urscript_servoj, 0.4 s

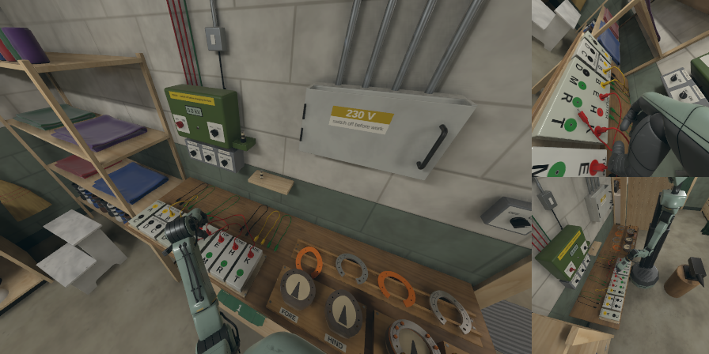R joints 33 18 109 -16 -85 -16, 547 -377 154, -15 -37 -92, 88 -48 5, 11, tips 22 35 129, 24 78 131, 8 52 90, -14 48 79. Torso joints 646. Base. Head -62 38. Camera 71 -76 839, 37 -70 -62, -88 -47 0
servoj([0.5717, 0.3217, 1.9098, -0.2775, -1.4811, -0.2853])
rq_move(231)
set_thumb([0.022, 0.035, 0.129])
set_index([0.024, 0.078, 0.131])
set_middle([0.008, 0.052, 0.090])
set_ring([-0.014, 0.048, 0.079])
set_torso([0.646])
set_base([0.000, 0.000, 0.0000])
set_head([-1.0827, 0.6638])

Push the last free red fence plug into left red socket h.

servoj([0.6556, 0.4157, 1.7107, 0.0070, -1.4778, -0.0780])
rq_move(230)
set_middle([0.008, 0.052, 0.089])
set_base([0.000, 0.000, -0.0002])
